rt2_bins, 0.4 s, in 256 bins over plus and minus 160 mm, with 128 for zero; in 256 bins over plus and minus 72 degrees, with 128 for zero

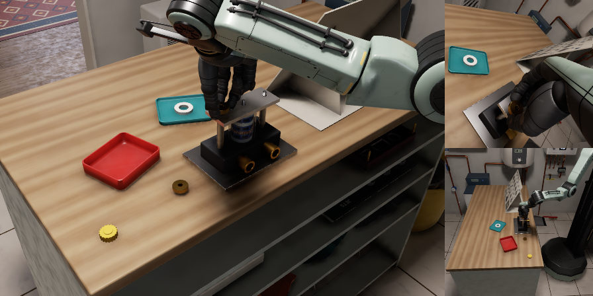R 632 83 151, 1 1 -100, 15 -99 -1, 24, tips 19 32 149, 31 75 150, 8 76 150, -14 48 80. Camera 208 685 628, 45 -64 -62, -81 -58 2

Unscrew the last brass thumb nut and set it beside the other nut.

0 129 128 128 128 128 125 245 130 147 123 127 122 125 127 122 125 128 128 125
